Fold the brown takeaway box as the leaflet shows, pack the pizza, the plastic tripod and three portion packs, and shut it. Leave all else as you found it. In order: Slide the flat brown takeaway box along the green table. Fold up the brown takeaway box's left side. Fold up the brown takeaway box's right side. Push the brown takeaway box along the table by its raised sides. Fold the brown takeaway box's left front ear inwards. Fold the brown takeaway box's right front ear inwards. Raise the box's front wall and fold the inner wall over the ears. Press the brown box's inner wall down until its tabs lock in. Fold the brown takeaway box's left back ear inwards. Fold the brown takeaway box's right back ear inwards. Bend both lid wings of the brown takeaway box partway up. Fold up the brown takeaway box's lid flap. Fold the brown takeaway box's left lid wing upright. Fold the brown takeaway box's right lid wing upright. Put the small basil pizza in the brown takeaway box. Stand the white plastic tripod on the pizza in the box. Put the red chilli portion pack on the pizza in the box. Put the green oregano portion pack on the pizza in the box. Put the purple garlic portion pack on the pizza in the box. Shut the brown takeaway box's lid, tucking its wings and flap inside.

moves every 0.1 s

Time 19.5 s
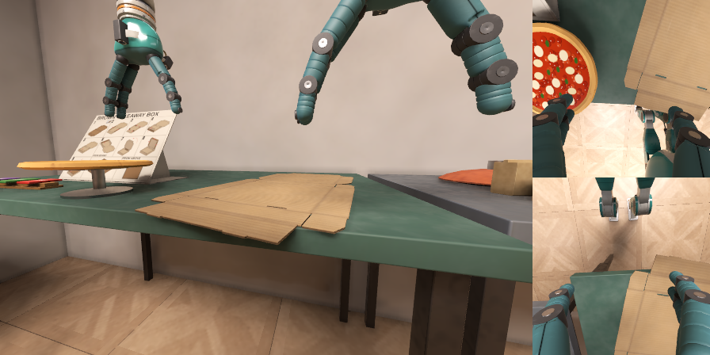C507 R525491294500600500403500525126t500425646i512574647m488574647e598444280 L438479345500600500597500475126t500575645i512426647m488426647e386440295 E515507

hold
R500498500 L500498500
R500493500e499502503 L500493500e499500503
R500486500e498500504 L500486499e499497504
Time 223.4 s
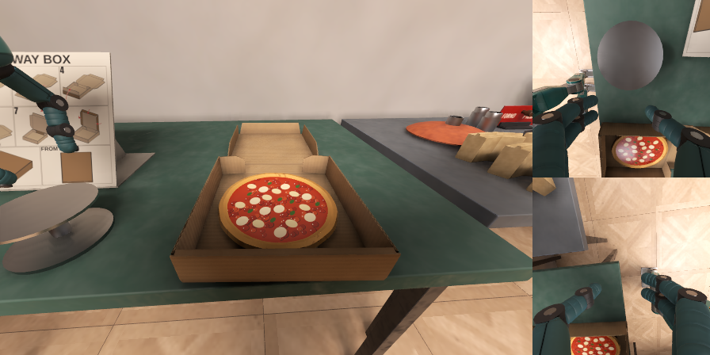C532 R597521286500600501500501400054t500464645i512535646m488535646e634445222 L430525298511599500500500600065t500542645i512460646m488460646e377435250 E499532

L499501500 B503508502
B505511502
B506513503
B506515503
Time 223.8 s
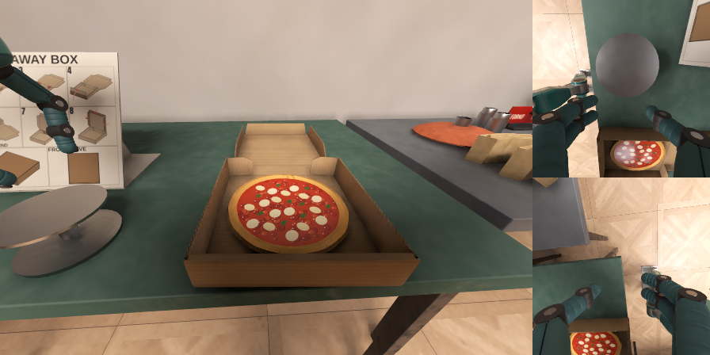C532 R597520286500600501500501400054t500464645i512535646m488535646e634445222 L430526298511599500500500600065t500542645i512460646m488460646e377435250 E499532

B507518504
B508520505
B509522505
B511524505
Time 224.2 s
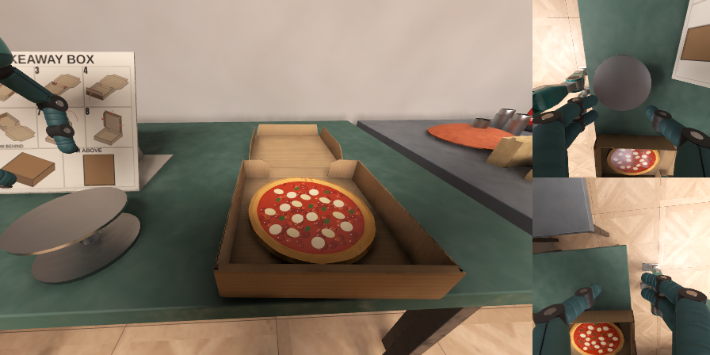C532 R597520286500600501500501400054t500464645i512535646m488535646e634445222 L430526298511599500500500600065t500542645i512460646m488460646e377435250 E499532

B512527506
B512528507
B512530507
R500500500 B513532507
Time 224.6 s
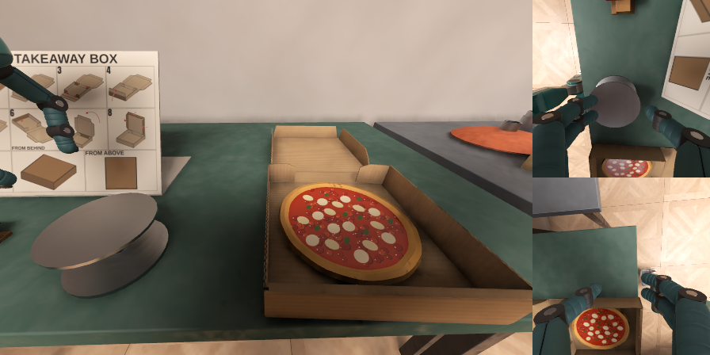C532 R597520286500600501500501400054t500464645i512535646m488535646e634445222 L430526298511599500500500600065t500542645i512460646m488460646e377435250 E499532

B514533507
B514534508
B515536508
B515537508
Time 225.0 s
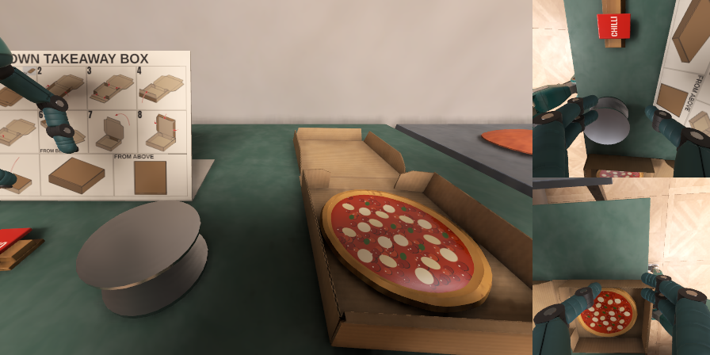C532 R597521286500600501500501400054t500464645i512535646m488535646e634445222 L430526298511599500500500600065t500542645i512460646m488460646e377435250 E499532

B515537508
B516538509
B516539509
B516540509
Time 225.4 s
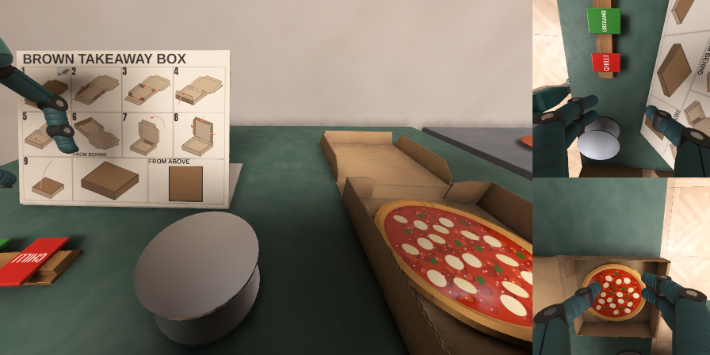C532 R597521286500600501500501400054t500464645i512535646m488535646e634445222 L430526298511599500500500600065t500542645i512460646m488460646e377435250 E499532

B517540509
B517539509
B516539509
B516538509
